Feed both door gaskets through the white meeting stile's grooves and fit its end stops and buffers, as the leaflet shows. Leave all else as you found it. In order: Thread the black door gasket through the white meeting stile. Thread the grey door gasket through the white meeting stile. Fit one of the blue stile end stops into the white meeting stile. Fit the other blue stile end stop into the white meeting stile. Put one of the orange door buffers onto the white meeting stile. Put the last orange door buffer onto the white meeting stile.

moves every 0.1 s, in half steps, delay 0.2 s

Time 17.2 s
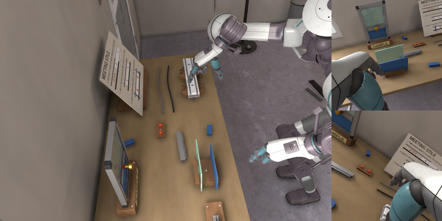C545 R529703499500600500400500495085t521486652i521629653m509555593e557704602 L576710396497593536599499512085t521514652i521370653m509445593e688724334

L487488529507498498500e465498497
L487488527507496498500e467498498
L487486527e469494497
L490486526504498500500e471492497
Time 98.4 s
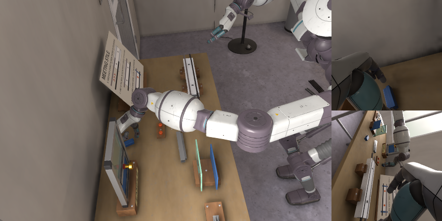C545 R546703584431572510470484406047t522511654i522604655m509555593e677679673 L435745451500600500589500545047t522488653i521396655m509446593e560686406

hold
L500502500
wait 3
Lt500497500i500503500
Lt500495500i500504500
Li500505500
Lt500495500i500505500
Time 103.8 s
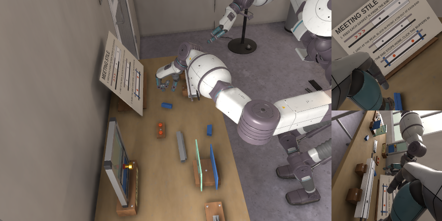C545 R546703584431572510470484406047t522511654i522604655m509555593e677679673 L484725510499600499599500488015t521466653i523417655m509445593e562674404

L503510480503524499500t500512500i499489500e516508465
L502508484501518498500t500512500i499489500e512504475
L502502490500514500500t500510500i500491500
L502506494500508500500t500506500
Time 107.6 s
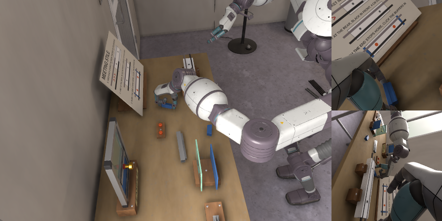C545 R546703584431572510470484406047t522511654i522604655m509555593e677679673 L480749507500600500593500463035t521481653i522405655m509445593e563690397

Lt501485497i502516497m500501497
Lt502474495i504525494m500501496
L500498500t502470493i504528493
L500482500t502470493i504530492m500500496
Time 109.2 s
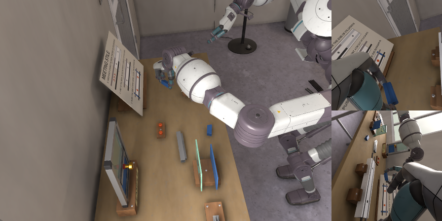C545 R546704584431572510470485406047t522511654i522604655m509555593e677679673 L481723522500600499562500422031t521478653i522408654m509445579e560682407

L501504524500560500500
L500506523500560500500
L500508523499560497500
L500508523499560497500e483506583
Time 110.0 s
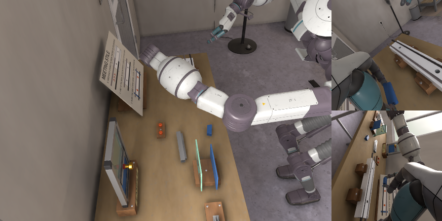C545 R546703584431572511470485406047t522511654i522604655m509555593e677679673 L481725532501600501480501402031t521478653i522408654m509445579e553691432

L499552542491518479500e505486643
L500550534491514484500e516486631
L498546523493510491500e522496626
L499546513495506496500e517508590
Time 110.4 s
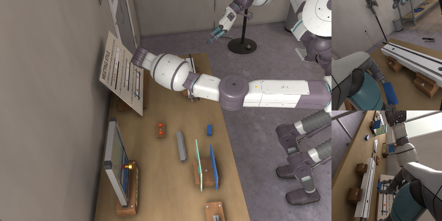C545 R546704584431572511469485406047t522511654i522604655m509555593e677679673 L481735541516599495465501406031t521478653i522408654m509445579e552692460

L500540504496502499500
L501534498
L498524499
L498518499
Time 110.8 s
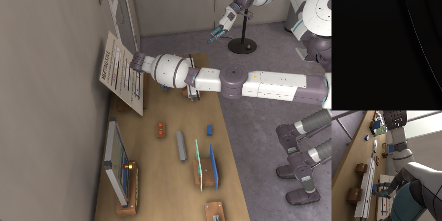C545 R546704584431572510470484406047t522511654i522604655m509555593e677679673 L481744543520598492461501408031t521478653i522408654m509445579e556693479

L501516503
L500510500
hold
hold
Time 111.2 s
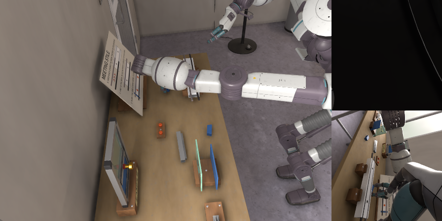C545 R546703584431572510470484406047t522511654i522604655m509555593e677679673 L481748543519598492461500408031t521478653i522408654m509445579e556695479

hold
Lt502476495i503524495m500499500
Lt501491499i501509499
Lt500501500i500499500m500501500
Lm500501500
hold
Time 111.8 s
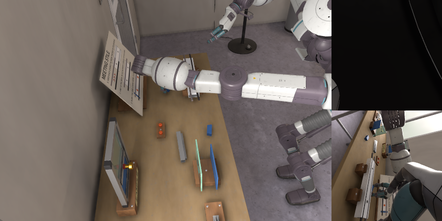C545 R546703584431572510470484406047t522511654i522604655m509555593e677679673 L481748543519598492461500408032t521478653i522408655m509444579e556695479

Lt500501500i500500499
Lt500502500i500498500
Lt500506500i500494500m500500503
Lt500510500i500490501m500500507
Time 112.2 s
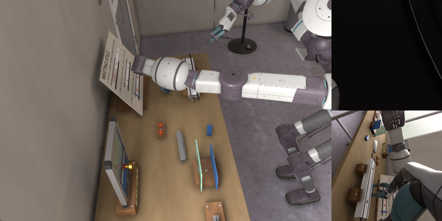C545 R546703584431572510470484406047t522511654i522604655m509555593e677679673 L481748543519598492461500408034t521480653i521406654m509445579e556695479

Lt500507500i500492500m500499509
Lt500503500i500496500m500500508
Lm500500506
L500498500m500501504
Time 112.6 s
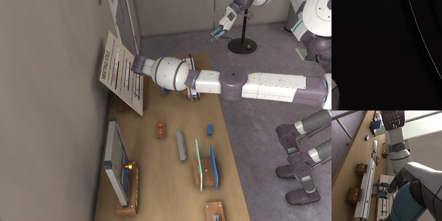C545 R546703584431572510470484406047t522511654i522604655m509555593e677679673 L481748543519598492461500408047t521489653i521396655m509445585e556695479

L500482500
L501460498m500500502
L503444493501496503500
L509440487500492504500
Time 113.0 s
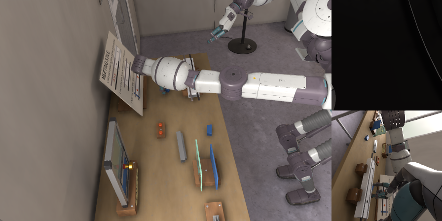C545 R546704584431572510470484406047t522511654i522604655m509555593e677679673 L481747543519598492462500408048t521489653i521396655m509446592e556694479

L512444479502488507500e480484385
L516454476503482510500
L520464471504478512500
L522470470506474513500
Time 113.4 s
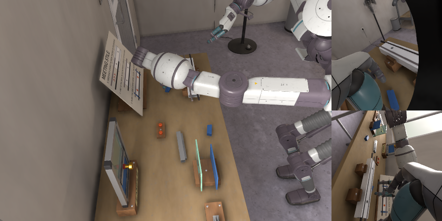C545 R546703584431572510470484406047t522511654i522604655m509555593e677679673 L482735541516598492466498406048t521489653i521396655m509446593e553691462

L523470468508472514500
L529470458507464516500
L540470447505452515500e528476348
L542478446505442510500e539468354
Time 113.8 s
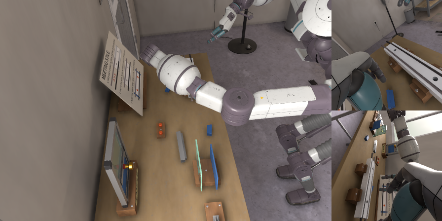C545 R546703584431572510470484406047t522511654i522604655m509555593e677679673 L486728535507600496484498401048t521489653i521396655m509446593e552689435

L536486450505438504500e538464384
L532494455504436501500e538460406
L530498456502436501500e540452417
R487504495500500496500 L532498455502436501500
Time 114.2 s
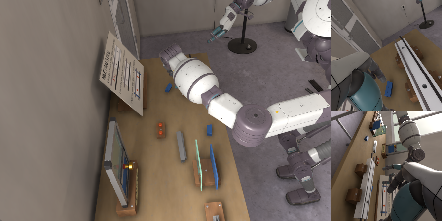C545 R546703584431572510470484406047t522511654i522604655m509555593e677679673 L494723524500600499524499403048t521489653i521396655m509446593e560683407

R470510484498500489500 L534500451503436499500
R445518470498500482500 L534500451501436498500
R424524462496502477500 L531502452500436500500e529460464
R414528456496502473500 L531502454500436500500e525460473
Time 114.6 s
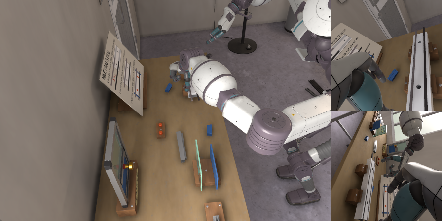C545 R544704582434574509469485406047t522511654i522604655m509555593e671681674 L501723515499600500565501424048t521489653i521396655m509446593e568673392

R410530455496502471500e335568473 L531500454500436500500
R407530451496500471500 L532500455498436499500
R406528449494502470500 L533496453498436499500
R404534448495502468500 L534502451498436499500
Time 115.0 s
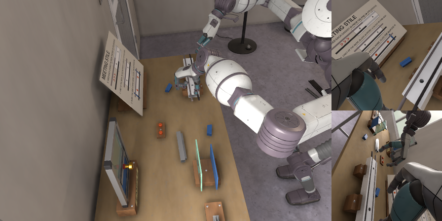C545 R527711573449586507466488407047t522511654i522604655m509555593e638695671 L508724504500600501593501463048t521489653i521396655m509446593e573665385

R402532449497502469500 L531502452498436499500
R402534449497500469500 L531502452499434497500e497476518
R404532450494500470500e383518419 L533500453499434497500e497474520
R409532452496502473500e398510420 L532500455496434499500e493480523
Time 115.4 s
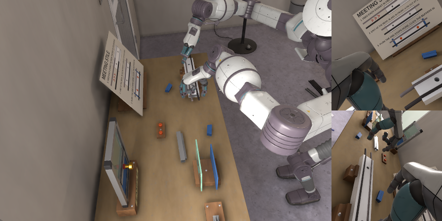C545 R508718563471596504464493407047t522511654i522604655m509555593e607705658 L515723494499600501600501509048t521489653i521396655m509446593e575662385

R418528458497502475500e412506423 L531502458496436499500e488486525
R432524465497502480500 L535506453497436497500e494480521
R450518474497500486500 L541510443497436497500e506462511
R471510487500500494500 L545512438497440497500e513464501
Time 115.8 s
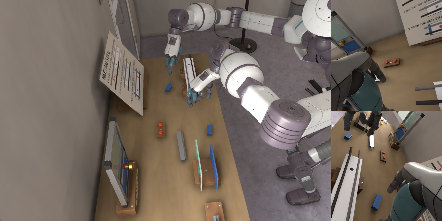C545 R490725552493600501463498407047t522511654i522604655m509555593e585709640 L522724484498600502584501554048t521489653i521396655m509446593e574658388

L541514443497448497500e515462499
R500498500 L532514455497460497500e513468501
L523510468497472497500e508480501
L513508482498482495500
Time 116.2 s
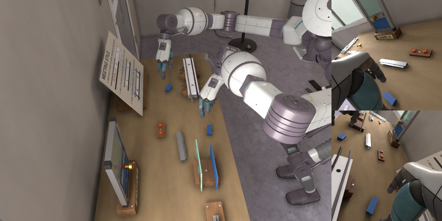C545 R483727548500600500463500407047t522511654i522604655m509555593e577709633 L530726472498600501554500584048t521489653i521396655m509446593e577651387

L505504493
hold
hold
hold
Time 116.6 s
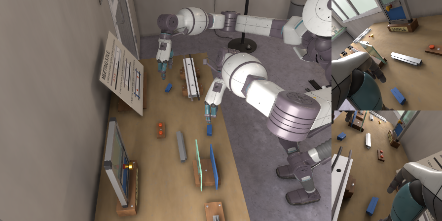C545 R483727548500600500462500407047t522511654i522604655m509555593e578709633 L534728467500600500541500591048t521489653i521396655m509446593e578649387

hold
hold
R499500497
hold
hold
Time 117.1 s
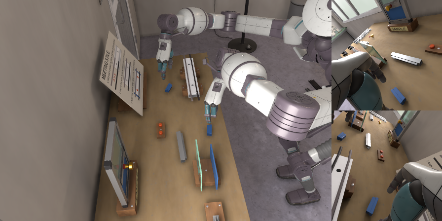C545 R483727548500600500462500407047t522511654i522604655m509555593e578709633 L534728468500600500541500591048t521489653i521396655m509446593e578649387

R501502498
R499518491
R496534483499500497500
R495546479
R495550479
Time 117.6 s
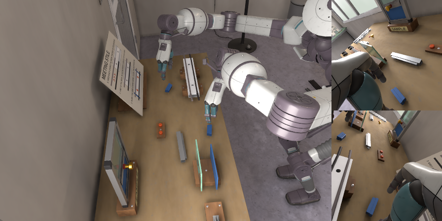C545 R483729547499600500462500407047t522511654i522604655m509555593e577709632 L534728468500600500541500591048t521489653i521396655m509446593e578649387

R499546485
R498538493
R501536498
R500536500e507510505
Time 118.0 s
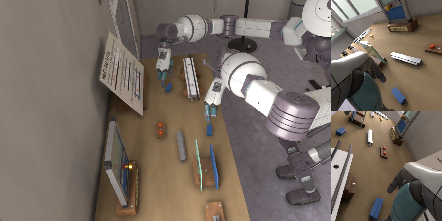C545 R482738543501600500462500407047t522511654i522604655m509555593e577714630 L534728468500600500541500591048t521489653i521396655m509446593e578649387

R500534500
R500530500
R500520500
R500506500
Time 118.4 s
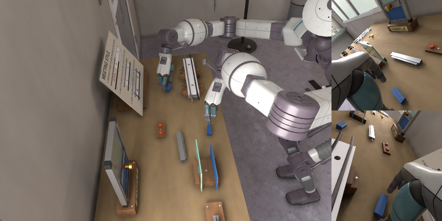C545 R482746543501600500462500407047t522511654i522604655m509555593e578717631 L534728468500600500541500591048t521489653i521396655m509446593e578649387

hold
hold
Rt500501500i500498500
Rt500504500i500495500
hold
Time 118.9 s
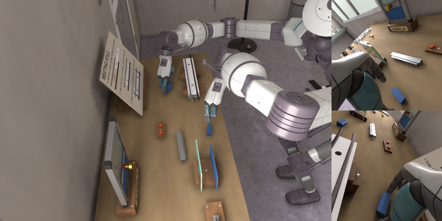C545 R482748543501600500462500407047t522511654i522604655m509555593e578718631 L534728468500600500541500591048t521489653i521396655m509446593e578649387

Rt500504500i500495500
Rt500504500i500495500
Rt500504500i500495500
Rt500504500i500495500
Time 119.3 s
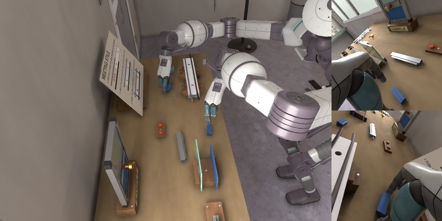C545 R482748543501600500462500407040t522515654i522598655m509555593e578718631 L534728468500600500541500591048t521489653i521396655m509446593e578649387

Rt499504500i500495500
Rt499504500i500495500
Rt500505499i500495499m500500499
Rt502516497i502484497m500500496
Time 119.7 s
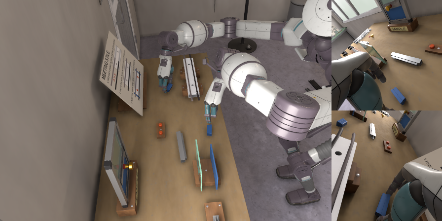C545 R482748543501600500462500407034t521519654i522593655m509555593e578718631 L534728468500600500541500591048t521489653i521396655m509446593e578649387

Rt503527495i504474494
R500496500t502529494i504472493m500500496
R500480500t502530493i504470492m500500496
R500460500i505470492m500500496
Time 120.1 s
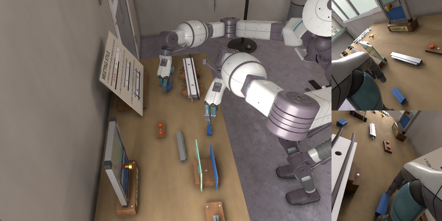C545 R482748543501600500462500407031t522521653i522591654m509555590e578718631 L534728468500600500541500591048t521489653i521396655m509446593e578649387

R500446500m500500496
R503438503m500500496
R511430526500506500500e508464518
R522426554502516501500m500500496
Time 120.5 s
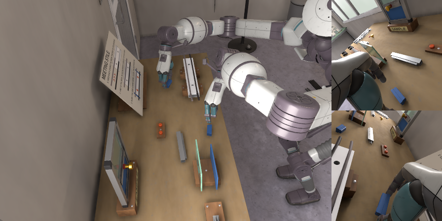C545 R482740543500600499462500407031t521522653i522591655m509555585e577715631 L534728468500600500541500591048t521489653i521396655m509446593e578649387

R534434579502524501500
R541452593500530500500 L502498501
R540472597500542500500t503530494m500501498
R539486594500554500500e587478574
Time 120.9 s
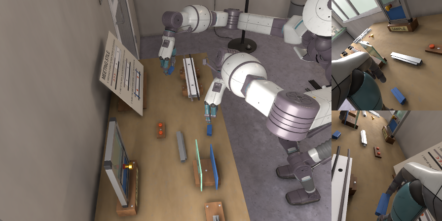C545 R487725555500600501451500413031t521522653i523591655m509555580e582708638 L534728468500600500541500591048t521489653i521396655m509446593e578649387

R540494597500562500500e596474573
R542498602498564499500
R544500603498562499500
R542502602498560499500
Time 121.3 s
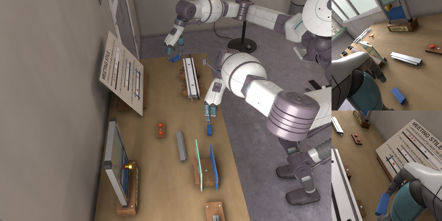C545 R496722576500600500420500440032t521522653i523591655m509556579e601704654 L534728467500600500541500591048t521489653i521396655m509446593e578649387

R539504599494554498500
R538512596488546498500
R538528596475538497500
R538546592467528496500
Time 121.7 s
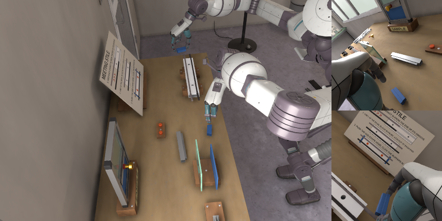C545 R504723598500600496402500478032t521522653i523591655m509556579e620700665 L534728467500600500541500591048t521489653i521396655m509446593e578649387

R524566561475516497500
R510574519
R501560485498500499500
R499534474
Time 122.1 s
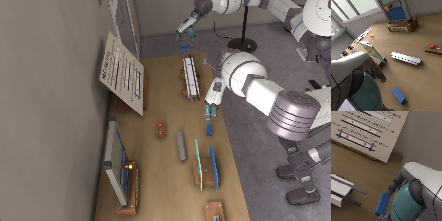C545 R511734612501598479400500496032t521522653i523591655m509556579e640696671 L534727468500600500541500591048t521489653i521396655m509446593e578649387

R501514481t504530493
hold
hold
hold
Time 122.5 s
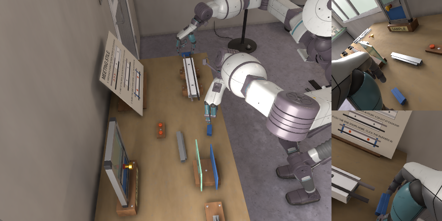C545 R511741608501598479400500495032t522522653i523591655m509556579e640697671 L534728467500600500541500591048t521489653i521396655m509446593e578649387

R500500478
R503498458
R504498446e479504494
R503498448e477504493
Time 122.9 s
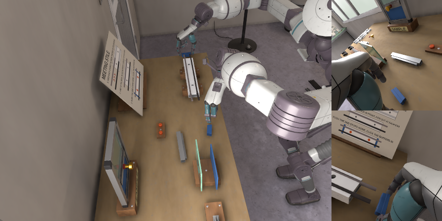C545 R511741606501598478400500495031t523522653i523591655m509556579e640698671 L534728468500600500541500591048t521489653i521396655m509446593e578649387

R503496454e479506494
R503498465e484506496
R501494470
R501494475498500499500
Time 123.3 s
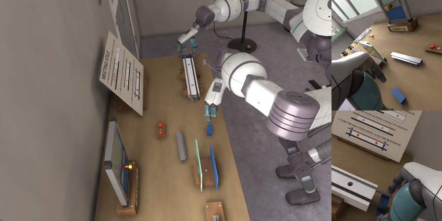C545 R512740596501598479400500495031t523522653i523591655m509556579e636699670 L534728467500600500541500591048t521489653i521396655m509446593e578649387

R501494481
R501498487
R501500487
R501500487
